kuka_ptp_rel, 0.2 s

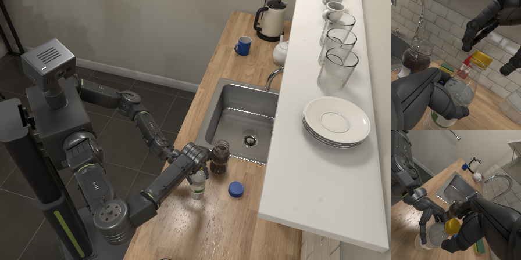R joints 16 103 -8 115 116 -57 -19, 428 -355 216, 0 0 -100, 78 63 0, 56, tips 13 5 104, 18 74 105, 4 74 105, -11 74 102, -23 75 92. L joints 61 -13 -88 80 0 -39 142, 430 -358 119, -8 -94 -34, -100 9 0, 53, tips 13 -10 105, 18 -76 107, 4 -75 106, -10 -75 102, -23 -73 92. Torso joints 758. Camera 60 -933 1184, 34 57 -75, 88 -48 4

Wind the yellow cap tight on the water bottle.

R: PTP_REL {A1 -0.03, A2 -0.17, A3 0.04, A4 -0.14, A5 0.08, A6 -0.17, A7 -0.40}
R: GRIP(56.6)
L: GRIP(38.0)
